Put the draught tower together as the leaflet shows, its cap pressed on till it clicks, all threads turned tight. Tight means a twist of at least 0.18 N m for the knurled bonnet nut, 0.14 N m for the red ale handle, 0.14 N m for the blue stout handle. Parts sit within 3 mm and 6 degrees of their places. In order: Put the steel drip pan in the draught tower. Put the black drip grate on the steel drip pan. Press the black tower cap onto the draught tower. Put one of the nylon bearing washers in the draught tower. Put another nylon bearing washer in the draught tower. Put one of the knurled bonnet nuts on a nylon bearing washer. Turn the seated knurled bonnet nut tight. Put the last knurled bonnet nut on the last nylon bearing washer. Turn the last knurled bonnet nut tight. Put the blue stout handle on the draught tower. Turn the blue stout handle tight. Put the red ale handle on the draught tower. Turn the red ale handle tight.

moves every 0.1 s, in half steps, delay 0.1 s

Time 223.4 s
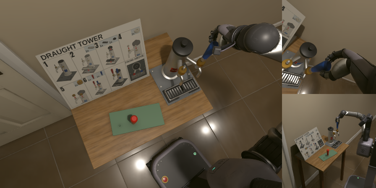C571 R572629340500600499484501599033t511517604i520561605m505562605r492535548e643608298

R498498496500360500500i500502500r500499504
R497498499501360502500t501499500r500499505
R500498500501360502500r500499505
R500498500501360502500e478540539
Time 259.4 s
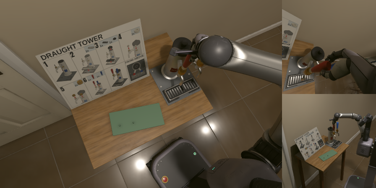C571 R551628331500600500531500595028t511519604i520559605m505560605r491535547e617600289

R501498497500378500500t500497500i500503500m500503500
R499498498500364500500
R499498498501362502500r500500501e588558562
R499498498501360502500t501498500i500501500m500501500r500499504
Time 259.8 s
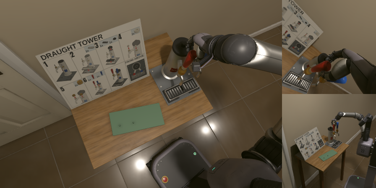C571 R551628331500600499465501594034t511516604i520562605m506563605r491535548e630603296

R499498498501360502500i500502500r500499505
R500498500501360502500t502499500m500501500r500499505e518568559
R500498500500360500500r500500504
R498500501500360500500
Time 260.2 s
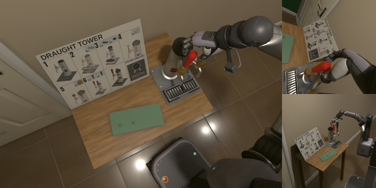C571 R551628330500600500409500541037t512515604i520564605m506564605r491534553e639614305

R497500499500360500500
R497500499499366503500t500504500i500497500m500496500e416534529
R498500496499398503500i500496500
R499500498499438503500t500504500m500495500
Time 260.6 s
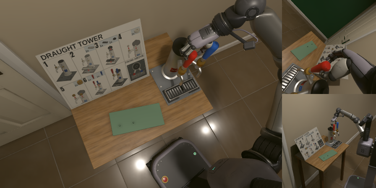C571 R551628331501600500406500465034t513516604i520563605m506562605r491534555e630621312

R501500497501484502500t500499500i500496500m500495500
R501498497502520499500i500496500
R498498496502566499500
R499498498501606497500t500504500i500501500m500499500
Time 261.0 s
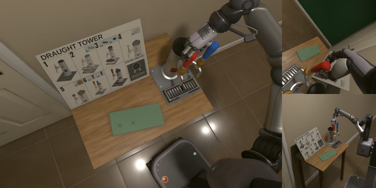C571 R551628331500600500410500456029t513516604i520558605m506558605r491534555e626622313

R501498497500632500500t501509499i499499500m500497499r500500499e578470472
R501498497501642502500t501514498i499497499m499495498r500500497
R498498496502644504500t502515497i499494499m499492497
R498498496501646502500i499493498e507438446
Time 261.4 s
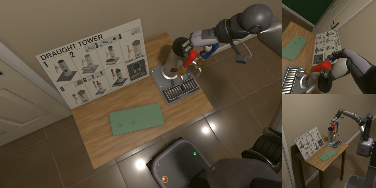C571 R552628331501600500404501526026t512520604i520558605m505558605r491534553e637618309

R498498496501646502500t502516496i499491498m500489496r500500498
R498498496503646501500t502515496r500500498
R498498496503648501500r500500498e424436434
R498498496504648500500i499492498r500501498
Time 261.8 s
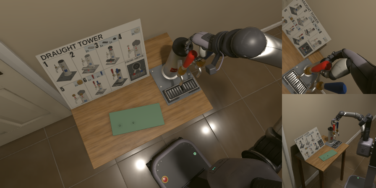C571 R551629331500600499454501589025t512520604i520557605m505558605r491534551e635607300

R498498496502648499500
R498498496504638498500t502512498i499494499m500492498r500500499e377482453
R497498495502596499500t501504499i500498499m500497499r500499500
R497498495502540499500t500499500i500501500m500501500r500499501
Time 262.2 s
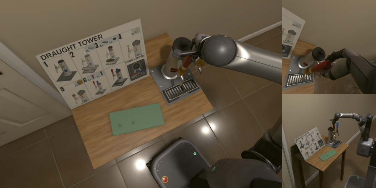C571 R551628331500600499533501595026t512520604i520558605m506558605r491535549e618600290

R500498496502472499500t500498500i500502500m500502500
R500498496500420500500t501497500i500503500m500503500e571504523
R500498496500390500500t501496500i500504500m500503500
R501498497500378500500t500497500
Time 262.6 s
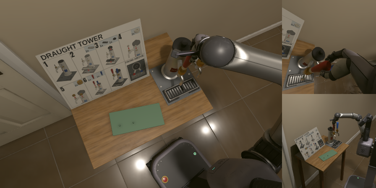C571 R551628331500600500519500598031t512517604i520561605m506561606r491534550e618600290

R499498498502374499500m500503499r500500501e593542554
R499498498501374502500t500499500r500500503
R499498498501374502500i500501500m500501500r500500504
R499498498500376500500t501500500r500500504
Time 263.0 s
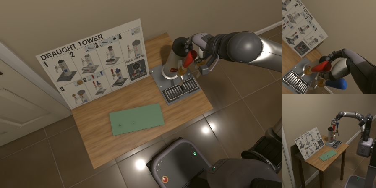C571 R551628330500600500450501586036t512515604i520563605m506564605r491534552e633605298

R499500498500376500500e522562554
R499500498500374500500t501500500
R498500501501374502500
R500498500501374502500
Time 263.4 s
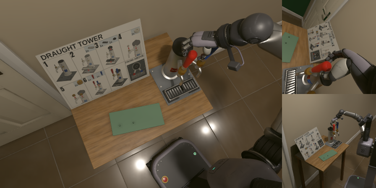C571 R551628330501600500405501532037t512515604i520564605m506564605r491534555e639615306

R499498498501374502500e437536534
R499498498501380502500t500504500i500496500m500495500
R497500499500408500500t500505500
R497500499500442500500i500496500m500495500
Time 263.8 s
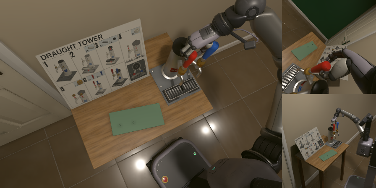C571 R551628331500600500407500464033t513516604i520562605m506562605r491534555e630621312

R498500496500472500500t500499500i500496500m500496500
Rt500499500i500498500m500499500
R498500496500496500500t500506499m500497499
Rt500514497i499497499m500495498r500500498
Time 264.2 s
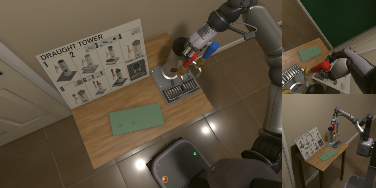C571 R551628331500600500415500448029t513517604i520558605m506558606r491534555e624622313

Rt500511498i499498499m500497498
Rm500496498r500500498
R498498496500526500500t500510498i500496499r500500498
R498498496502570499500t500512498m500494499r500500498
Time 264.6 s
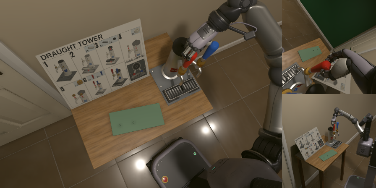C571 R551629331500600500415500447027t513519604i519558605m506558605r491534553e624622313

R498498496502612499500t501513497i500495499r500500498e585482484
R500498496500634500500r500500498
R498498496499642503500t502514497m499493498r500500498
R498498496501644502500t503515496i499494499m499492497r500501498e538448452
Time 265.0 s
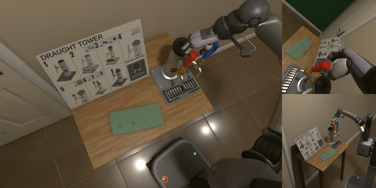C571 R551629331501600500400501505026t512520604i520558604m506558605r491534551e634620311

R498498496501646502500t503516496r500501498
R498498496503646501500t503517496i499493499m500491497r500501498
R498498496503648501500e451430435
R498498496503648501500
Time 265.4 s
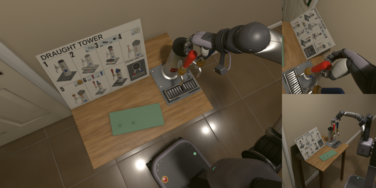C571 R551629331501600499435501576025t512520604i520558605m505558605r491535548e638610302

R498498496503648501500t504516496i499492498m499490497r500501499
R499498498502648499500e383464443
R498498496502620499500t502508498i499496499m500495498
R498498496502570499500t499500500i499500500m501500500r500499501
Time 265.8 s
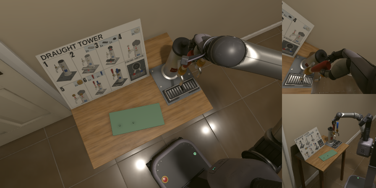C571 R552629331500600499513501599025t513520604i520558605m505558605r491536547e624600292

R498498496502502499500t499499500i500502500m501502500
R500500496499438498500t500498500i500503500m500503500
R500500496499392498500t500497500i500504500m500504500e592520539
R501498497500370500500t500496500i500504500m500504500
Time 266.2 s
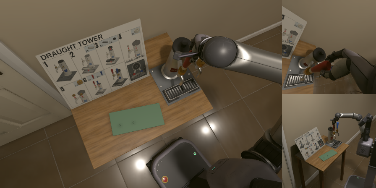C571 R551629331500600499513501599030t512518604i520560605m505561606r491535548e619600290

R499498498501362502500
R499498498501360502500r500499503e581564566
R499498498501360502500t501499500r500499505
R500498500501360502500
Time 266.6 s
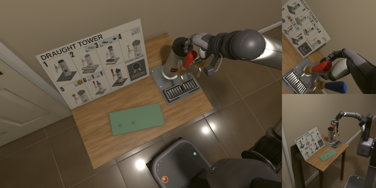C571 R551629330501600499439501579037t511515604i520564605m505564606r491534549e635606299

R500498500501360502500r500500504e505566556
R500498500501360502500r500500503
R497498499500360500500
R498498501500360500500
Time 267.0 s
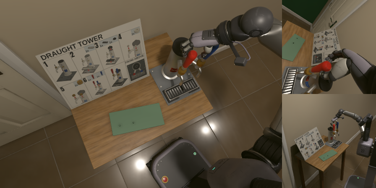C571 R552628330501600500401501512037t512515604i520564605m505564606r491534554e638617308

R497500499501380502500t500505500i500495500m500494499
R498500496499416503500
R498500496499462503500m500494500e468512508
R500498496500500500500t500499500i500498500m500498500
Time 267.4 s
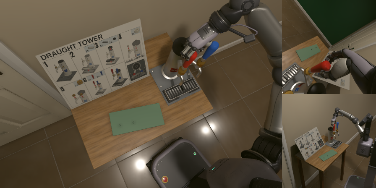C571 R551629331500600500413500452030t513518604i520560605m505560605r491534555e626622312

R498500496502544499500t500505500
R498500496501588497500t501511498i499496499m500496498r500500498
R501498497500620500500t502518495i499493498m499494497e582476479
R500498496501638502500t502516496r500500497
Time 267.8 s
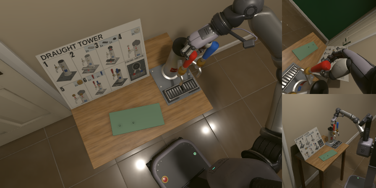C571 R551629331501600500403501477027t512519604i520558605m506558605r491534554e629621312

R499498494501644502500t503517496i499491498m500492498
R497498495501646502500t503516496m500492498r500500498e522440447
R497498495501646502500r500500498
R498498496503646501500r500500498
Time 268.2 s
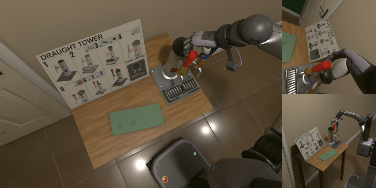C571 R552629331501600499416501555025t511520604i520558605m505558605r491534552e639614306

R498498496503646501500e434432433
R498498496503648501500r500501498
R498498496502648499500e390456439
R498498496504648498500
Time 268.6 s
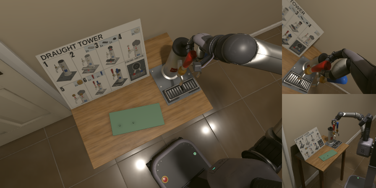C571 R552629331500600499483501599025t511520604i520558605m505558605r491534549e631603295

R498498496504620498500t502508498i499495499m500496499
R497496495504570498500t499500500i500499500m500501500r500499501
R498498496502504499500t500499500i500502500m500502500e494502501
R498498496500444500500t500497500i500503500m500503500e550504521
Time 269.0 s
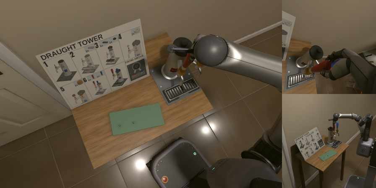C571 R551629331500600500543500590028t510519604i520559605m505559605r491534549e614599287

R499498498500402500500t501496500i500504500m500503500
R501498497500382500500m500503500
R501498497500376500500r500500501e600534551
R500498496500376500500t501498500r500500503
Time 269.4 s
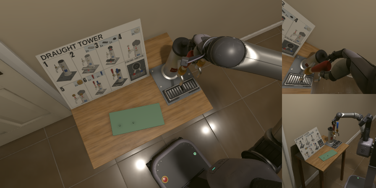C571 R551629331500600500492500600035t511516604i520563605m505563605r491534550e624600292

R499498498500376500500r500500504
R499498498501374502500t501499500r500500504e555562559
R499498498501374502500i500501500
R500498500501374502500r500500502
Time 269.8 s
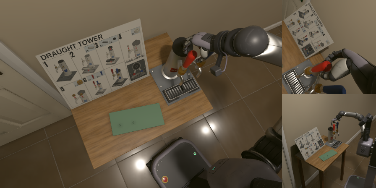C571 R551629330501600500428501570036t512515604i520563605m505564605r491534554e637608300

R500498500501376502500m500501500
R498500501500374500500e467550545
R497500499500374500500
R497500499500374500500
